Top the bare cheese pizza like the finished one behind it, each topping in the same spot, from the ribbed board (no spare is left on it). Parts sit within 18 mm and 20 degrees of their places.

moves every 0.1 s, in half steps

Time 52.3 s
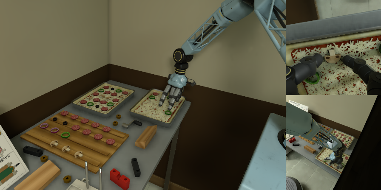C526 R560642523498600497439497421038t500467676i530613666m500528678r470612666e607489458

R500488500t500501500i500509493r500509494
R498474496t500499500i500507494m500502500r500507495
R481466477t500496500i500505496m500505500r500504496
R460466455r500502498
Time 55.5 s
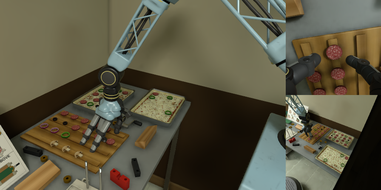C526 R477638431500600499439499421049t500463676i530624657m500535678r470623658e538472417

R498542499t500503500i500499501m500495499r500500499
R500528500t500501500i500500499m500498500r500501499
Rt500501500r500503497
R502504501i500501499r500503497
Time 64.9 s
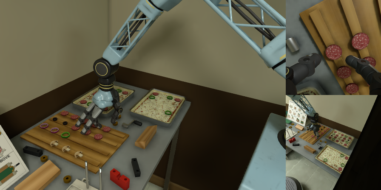C526 R469638453500600500420500440049t500463676i530624657m500535678r470624657e537481424

R501540498t500503500i500498502m500494499r500498502
R500528500t500501500i500501500m500498500r500500499
Rr500500499
R500504500r500501499
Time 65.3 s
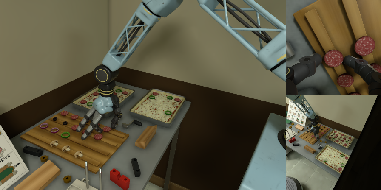C526 R469645452500600500420500441043t500465676i530625657m500531678r470623658e535485426

Rm500502500
Rt500503500m500497500
Rt500505500m500496500
Rt500501500
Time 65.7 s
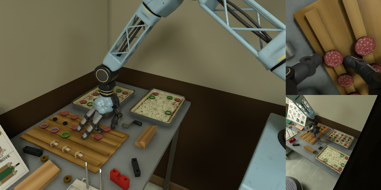C526 R469645452500600500420499440042t500466676i530624658m500530678r470625657e535485426

hold
Rm500496501
hold
Rt500503499m500499500
Rt500504499i500498502m500497499r500495504
Ri500496504r500493506
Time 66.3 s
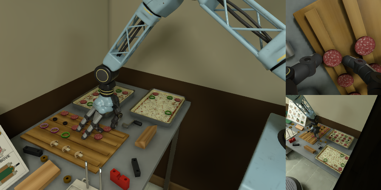C526 R469645452499600500420499440039t500466676i530623659m500528678r470622659e535485426

Ri500495504r500492506
Ri500495504r500493506
Ri500496503r500493505
Ri500495504
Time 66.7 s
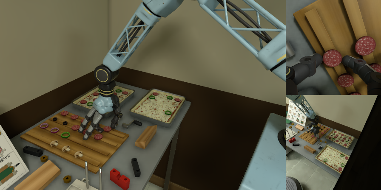C526 R469645452500600500420500440039t500466676i530617663m500528677r470613666e535485426

hold
R501498498
R501492498i500499500
R498480499i500501499m500499500
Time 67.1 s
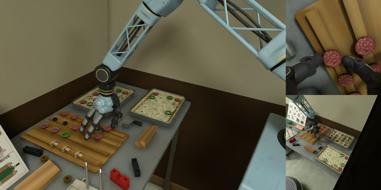C526 R469644452500600500420500440037t500467676i530613666m500527677r470611667e536484426

R509464505t500503500i500499500m500498500r500501500
R526446518r500501499
R553442536499500502500
R577448551499498502500t500502500m500496499
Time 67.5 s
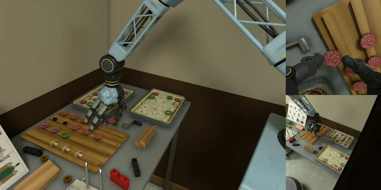C526 R476634457499600500420499440036t500468676i530612666m500527678r470612667e542477426

R593462563
R598474566498498499500t500503499r500501500
R601482565498498499500
R600488567
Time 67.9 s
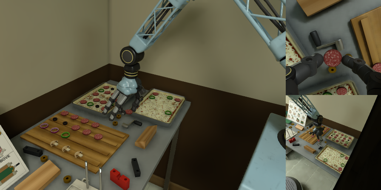C526 R494629469499600499421499439035t500468676i530612666m500527678r470613666e558471432

R600492567500498500500
R600494567
R600496567500498500500
R602498568498498499500
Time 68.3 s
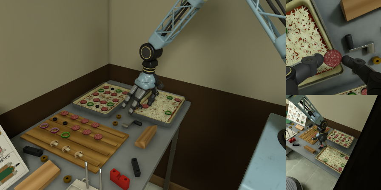C526 R516628484498600499422498438035t500469675i530612666m500527678r470613667e573469438

R602502568498498499500
R602506568500498500500e578512533
R600510567500498500500e577516532
R598514566500498500500e572520532
